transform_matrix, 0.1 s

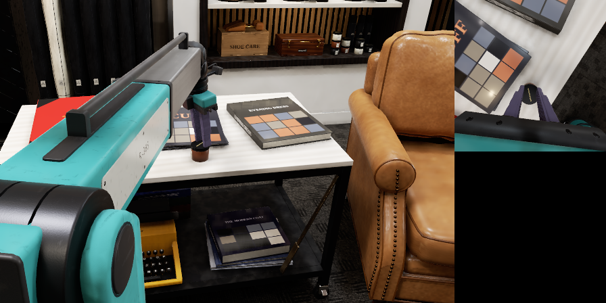R 350 846 671, 12 6 -99, 41 -91 0, 32. Camera 152 -311 1282, 20 85 -48, 98 -21 3
matrix: 0.905 0.406 0.124 0.350 0.402 -0.914 0.060 0.846 0.138 -0.004 -0.990 0.671; gripper: 0.032

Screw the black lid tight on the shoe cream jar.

matrix: 0.986 0.094 0.135 0.352 0.094 -0.996 0.013 0.842 0.135 0.000 -0.991 0.651
